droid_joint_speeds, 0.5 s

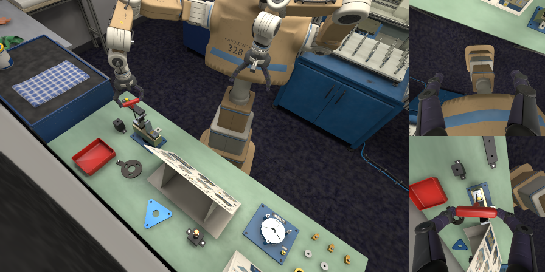R joints 116 52 -124 85 -78 16 -21, 410 -456 248, 1 0 -100, -77 64 -1, 73, tips 0 -47 146, 0 43 147. L joints 140 0 -99 102 -68 47 -73, 281 38 416, 0 0 -100, 0 -100 0, 126, tips 0 75 146, 0 -74 147. Torso joints 657. Base. Camera 989 41 1004, -56 -13 -82, -31 95 6

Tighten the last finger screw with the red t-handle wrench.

[-0.01, -0.04, -0.01, -0.03, -0.01, 0.01, 2.22, 0.54, 0.000, 0.000, 0.000, 0.000, 0.000, 0.000, 0.00, 0.00, 0.00, 0.00, 0.00, 0.00, 0.00, 0.00, 0.000, 0.000, 0.000, 0.000, 0.000, 0.000, 0.001, 0.000, 0.000, 0.000]
